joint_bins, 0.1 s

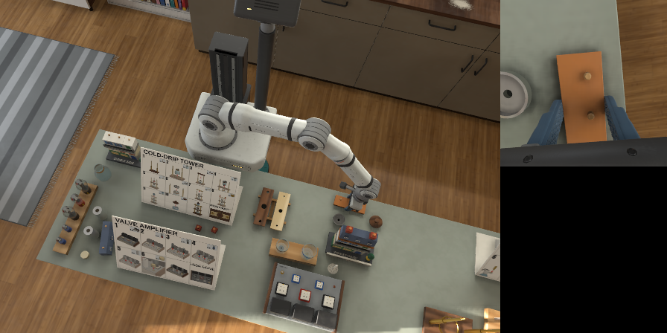R joints -81 68 68 -1 51 -4, 159 628 778, -1 -14 -99, -100 8 0, 49. Torso joints 562. Base. Camera 824 285 2474, -39 -7 -92, -24 97 3

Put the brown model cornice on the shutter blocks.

128 123 132 128 129 128 90 128 128 128 128
